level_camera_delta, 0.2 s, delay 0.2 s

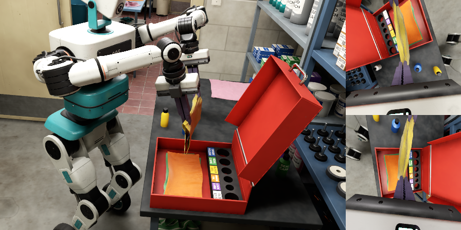R 93 540 881, 31 95 9, 93 -28 -23, 2. L 139 538 1078, 25 95 -19, -93 29 22, 2. Base. Camera 780, 4 51 86, 100 -9 0

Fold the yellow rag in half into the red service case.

R538502457496480492498 L504503463497481493498 B500500500
